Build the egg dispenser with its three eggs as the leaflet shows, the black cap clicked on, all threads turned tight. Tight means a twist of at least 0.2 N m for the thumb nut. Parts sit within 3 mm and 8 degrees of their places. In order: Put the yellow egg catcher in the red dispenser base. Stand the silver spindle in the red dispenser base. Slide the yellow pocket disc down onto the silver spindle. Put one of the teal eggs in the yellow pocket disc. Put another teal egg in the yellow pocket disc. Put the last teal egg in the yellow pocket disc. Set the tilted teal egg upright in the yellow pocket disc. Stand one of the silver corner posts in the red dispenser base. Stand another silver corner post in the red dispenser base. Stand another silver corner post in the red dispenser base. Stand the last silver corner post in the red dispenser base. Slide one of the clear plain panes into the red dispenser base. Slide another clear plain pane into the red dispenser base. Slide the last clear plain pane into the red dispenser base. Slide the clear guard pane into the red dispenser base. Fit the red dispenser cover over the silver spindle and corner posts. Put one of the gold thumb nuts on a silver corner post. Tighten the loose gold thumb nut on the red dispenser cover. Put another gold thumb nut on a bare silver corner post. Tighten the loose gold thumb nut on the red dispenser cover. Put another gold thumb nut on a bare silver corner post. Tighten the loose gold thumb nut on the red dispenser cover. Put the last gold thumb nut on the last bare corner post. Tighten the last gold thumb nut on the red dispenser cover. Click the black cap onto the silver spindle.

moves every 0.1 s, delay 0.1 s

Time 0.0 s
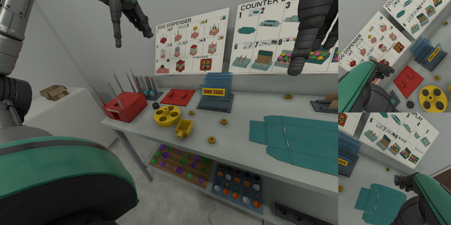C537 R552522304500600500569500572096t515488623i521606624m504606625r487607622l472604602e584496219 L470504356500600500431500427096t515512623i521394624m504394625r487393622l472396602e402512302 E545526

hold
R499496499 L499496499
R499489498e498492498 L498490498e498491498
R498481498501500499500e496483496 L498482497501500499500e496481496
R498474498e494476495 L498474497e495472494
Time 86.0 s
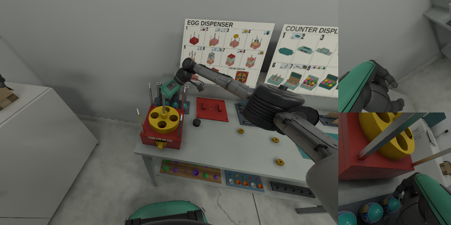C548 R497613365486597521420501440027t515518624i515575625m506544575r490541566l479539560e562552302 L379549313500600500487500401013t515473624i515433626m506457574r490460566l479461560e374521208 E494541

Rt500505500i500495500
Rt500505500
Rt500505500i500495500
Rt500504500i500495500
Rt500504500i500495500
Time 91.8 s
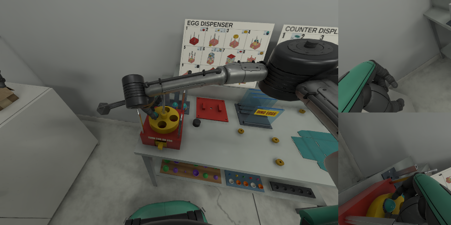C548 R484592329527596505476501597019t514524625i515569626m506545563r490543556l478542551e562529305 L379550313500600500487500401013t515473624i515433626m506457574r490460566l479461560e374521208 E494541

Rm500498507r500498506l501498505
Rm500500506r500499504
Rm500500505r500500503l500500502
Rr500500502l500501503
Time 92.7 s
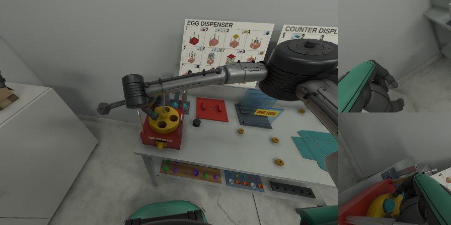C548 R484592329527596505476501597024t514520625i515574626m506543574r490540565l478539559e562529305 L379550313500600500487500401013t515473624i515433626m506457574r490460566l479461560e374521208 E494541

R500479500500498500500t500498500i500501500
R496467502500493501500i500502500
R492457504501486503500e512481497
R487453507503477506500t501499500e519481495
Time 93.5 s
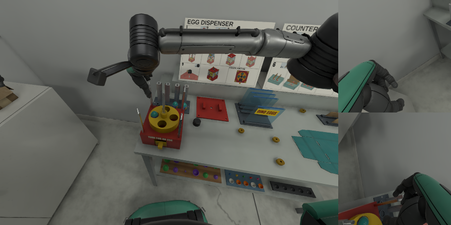C549 R477564334513597518437494577027t515518625i515576626m506543574r490540566l479539560e573519302 L379549313500600500487500401013t515473624i515433626m506457574r490460566l479461560e374520208 E494541

R530489532505472498500
R540498535505476496500
R544505534505479495500
R545509533505480494500
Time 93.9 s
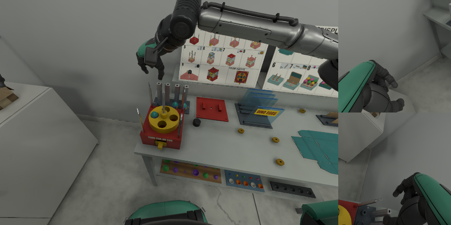C549 R487557347505596529411491545027t515518625i515576626m506543574r490540566l479539560e587522298 L379549313500600500487500401013t515473624i515433626m506457574r490460566l479461560e374520208 E494541

R544512531506480494500
R542520527506476495500
R540531522506472496500
R534541514506469497500e511523492
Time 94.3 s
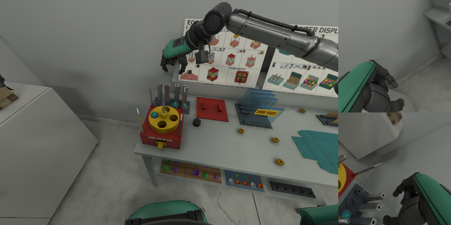C549 R505563360502593537401496515027t515518625i515576626m506543574r490540566l479539560e596528293 L379549313500600500487500401013t515473624i515433626m506457574r490460566l479461560e374520208 E494541

R527548505506468498500e507525493
R520552499506468499500e501525497
R515552496505469500500
R512550494504472500500
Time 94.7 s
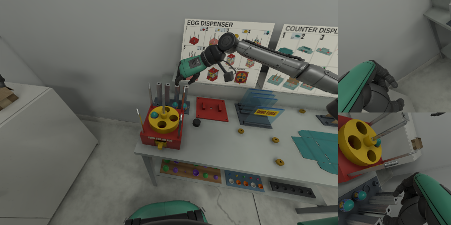C548 R517583364486590542405499470027t515518625i515576626m506543574r490540566l479539560e599539290 L379549313500600500487500401013t515473624i515433626m506457574r490460566l479461560e374520208 E494541

R509545495503477500500
R506534497502486500500
R502523499
R500511500
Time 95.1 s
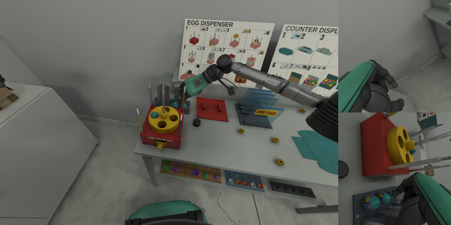C549 R520602362472588539419500441027t515518625i515576626m506543574r490540566l479539560e596548291 L379549313500600500487500401013t515473624i515433626m506457574r490460566l479461560e374520208 E494541

hold
R500499500
hold
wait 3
R500499500
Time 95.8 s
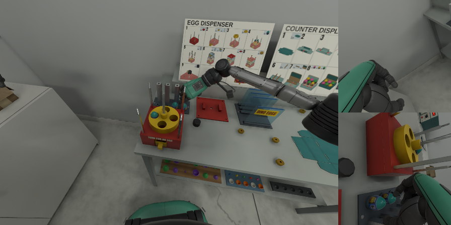C548 R520604362472588539420501441027t515518625i515576626m506543574r490540566l479539560e595550291 L379549313500600500487500401013t515473624i515433626m506457574r490460566l479461560e374521208 E494541

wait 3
R500505498500499500500
R500511497
R501515498500499500500
R501517499
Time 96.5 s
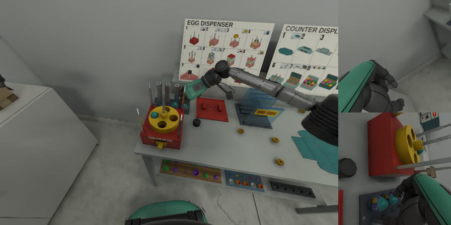C548 R520607361472588539420501440027t515518625i515576626m506543574r490540566l479539560e595551291 L379549313500600500487500401013t515473624i515433626m506457574r490460566l479461560e374521208 E494541

R500515499e498503500
R500512499
hold
hold
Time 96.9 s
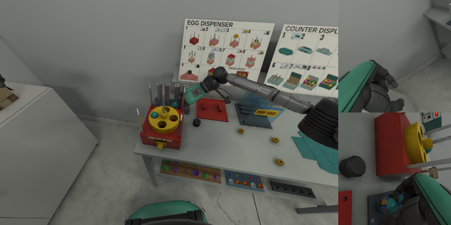C548 R520613361471588539420501439027t515518625i515576626m506543574r490540566l479539560e594552291 L379549313500600500487500401013t515473624i515433626m506457574r490460566l479461560e374521208 E494541

R500500500
Rt500506500i500494500
hold
Rt500506500i500493500
Rt500505500i500493500
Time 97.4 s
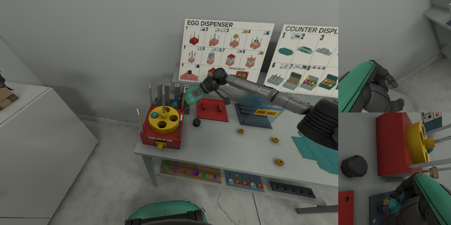C548 R521614361471588539420501439021t515522625i515572626m506543574r490540566l479539560e594553291 L379549313500600500487500401013t515473624i515433626m506457574r490460566l479461560e374521208 E494541

Rt500504500i500493500
Rt500505500i501493500
Rt500503499i501494498
Rt500508498i501491497m500500498r500501498l500500498
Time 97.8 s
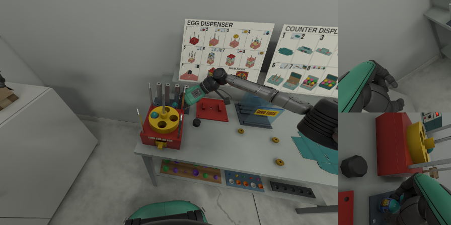C548 R520614361471588539420501439015t515525625i515567626m506543574r490540566l479539560e594553291 L379549313500600500487500401013t515473624i515433626m506457574r490460566l479461560e374521208 E494541

Rt500509498i501490497m500500497r500500497
Rt500511498m500500497l501500497
Rm500500497r500500497
Rt501510498m500500497r500500497l501500497
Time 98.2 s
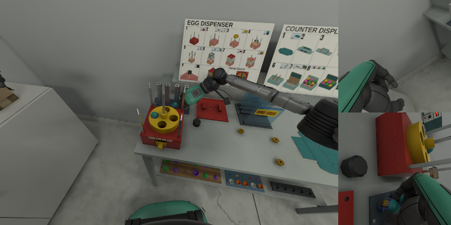C548 R521614361471588539420501439014t515526625i515566626m507543571r490540563l479539558e594553291 L379549313500600500487500401013t515473624i515433626m506457574r490460566l479461560e374521208 E494541

Ri501490498m500500497
R500495500m500500497r500500497l500500498
R500487500m500500497l500500498
R501480499500499501500
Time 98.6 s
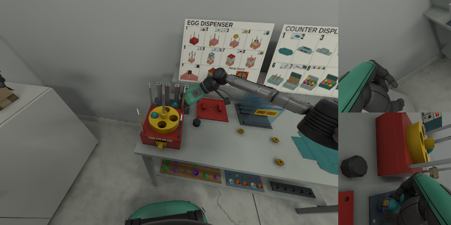C548 R521613361472588539420501439014t515526625i515566626m507544568r490540560l479539555e594552291 L379549313500600500487500401013t515473624i515433626m506457574r490460566l479461560e374521208 E494541

R503476498500498501500m500500497r500501498l500501498
R510476493502494504500
R521478487505489508500
R529480478507484510500m500501499r500501499l500501499e526496480
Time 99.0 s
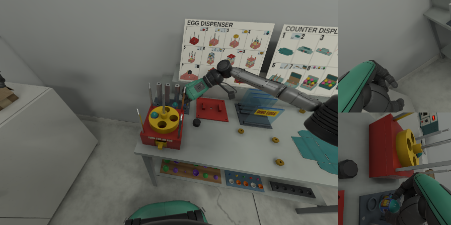C548 R522604360468586539423500436014t515526625i515566626m507544564r490541558l479540552e598550289 L379549313500600500487500401013t515473624i515433626m506457574r490460566l479461560e374521208 E494541

R531477471507482510500e527493477
R521474464506485504500e526489476
R504471460503491496500m500501499r499501499l500501499e522485479
R486471460500496491500e514484488
